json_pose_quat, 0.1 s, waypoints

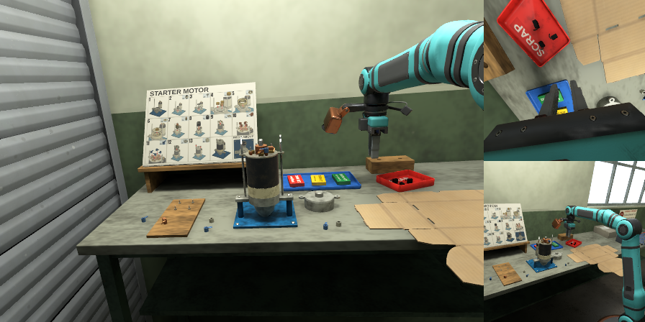R 729 -357 123, 0 0 -100, -85 53 0, 24. Camera 61 352 385, 90 -35 -28, -38 -92 -8
{"arm": {"position": [0.729, -0.357, 0.123], "rotation": [0.003, 0.483, -0.876, 0.001], "gripper": 0.024}}

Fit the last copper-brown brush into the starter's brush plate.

{"arm": {"position": [0.748, -0.282, 0.148], "rotation": [0.002, 0.472, -0.882, 0.000]}}
